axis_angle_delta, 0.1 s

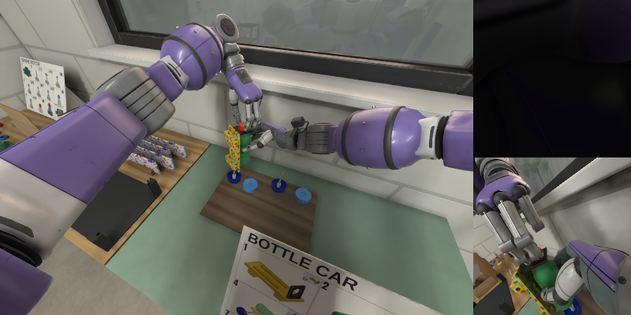R 542 103 211, -32 81 -50, 94 35 -2, 41, tips 16 19 124, 21 74 125, 4 75 125, -13 71 121. L 545 107 285, -6 -3 -100, 57 82 -6, 24, tips 15 -27 124, 24 -67 125, 6 -66 125, -10 -43 56. Base. Camera 132 20 566, 69 18 -71, 25 -97 0

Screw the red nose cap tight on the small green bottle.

right position: 0.0 0.0 -0.1; rotation: -0.10 -0.01 -0.99 1.1; gripper: 2.6; thumb: 0.2 3.8 -1.3; index: -0.1 -2.0 -0.5; middle: 0.0 -1.3 -0.4; ring: 0.1 -0.6 -0.1
left position: 0.0 0.0 0.2; rotation: 0.11 -0.13 0.99 3.3; gripper: 2.6; thumb: 0.0 0.0 0.0; index: 0.0 -0.2 0.0; middle: 0.0 0.0 0.0; ring: 0.0 0.0 0.0
base: 0.0 0.0 0.0
